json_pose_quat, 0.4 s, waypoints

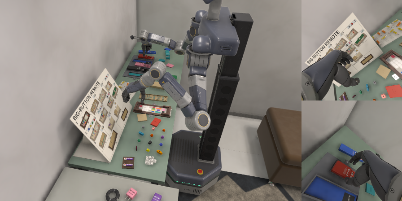R 511 -490 49, 0 -1 -100, -1 -100 1, 51, tips 14 13 125, 24 79 126, 6 80 125, -10 40 66, -22 39 59. L 389 328 204, 1 0 -100, -99 10 -1, 60, tips 15 -9 124, 21 -84 126, 4 -84 125, -12 -85 122, -28 -87 109. Base. Camera 164 1177 915, 13 -76 -63, -98 -19 3
{"right": {"position": [0.511, -0.490, 0.049], "rotation": [0.004, 1.000, -0.004, 0.002], "gripper": 0.051, "thumb": [0.014, 0.013, 0.125], "index": [0.024, 0.079, 0.126], "middle": [0.006, 0.080, 0.125], "ring": [-0.010, 0.040, 0.066], "little": [-0.022, 0.039, 0.059]}, "left": {"position": [0.389, 0.328, 0.204], "rotation": [0.004, -0.669, 0.743, -0.001], "gripper": 0.060, "thumb": [0.015, -0.009, 0.124], "index": [0.021, -0.084, 0.126], "middle": [0.004, -0.084, 0.125], "ring": [-0.012, -0.085, 0.122], "little": [-0.028, -0.087, 0.109]}, "base": [0.000, 0.000, 0.000]}

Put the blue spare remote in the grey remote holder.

{"right": {"position": [0.517, -0.564, 0.063], "rotation": [0.003, 0.998, 0.056, 0.001], "gripper": 0.048, "thumb": [0.015, 0.015, 0.125], "index": [0.024, 0.078, 0.126], "middle": [0.006, 0.079, 0.125], "ring": [-0.010, 0.040, 0.065], "little": [-0.021, 0.039, 0.059]}, "left": {"rotation": [0.001, -0.668, 0.744, -0.002]}}
